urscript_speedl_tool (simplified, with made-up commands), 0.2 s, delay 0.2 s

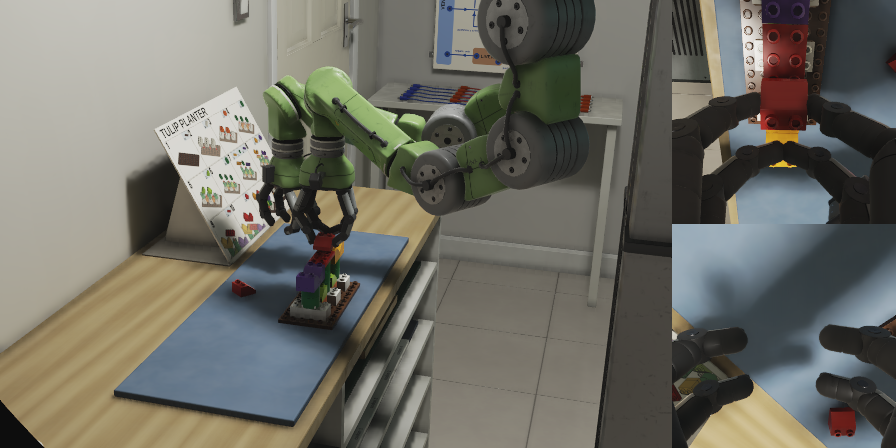R -85 642 1733, 0 100 0, 59 0 -80, 44, tips 18 -30 130, 18 30 131, -18 30 131, -18 -30 130. L -8 594 1578, 0 100 1, -96 0 26, 25, tips 18 20 146, 18 -21 147, -18 -5 141, -18 5 141. Base. Camera 724, 0 34 94, 100 -1 0

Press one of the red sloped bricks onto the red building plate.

right: speedl(in_tool([0.000, 0.000, 0.000, 0.00, 0.00, 0.00]), a=5)
right: rq_move(166)
right: set_thumb([0.000, 0.000, 0.000])
right: set_index([0.000, 0.000, 0.000])
right: set_middle([0.000, 0.000, 0.000])
right: set_ring([0.000, 0.000, 0.000])
left: speedl(in_tool([0.004, 0.000, 0.018, 0.00, 0.00, 0.00]), a=5)
left: rq_move(235)
left: set_thumb([0.000, -0.005, -0.005])
left: set_index([0.000, 0.005, -0.008])
left: set_middle([0.000, 0.005, -0.005])
left: set_ring([0.000, -0.005, -0.005])
set_base([0.000, 0.000, 0.00])
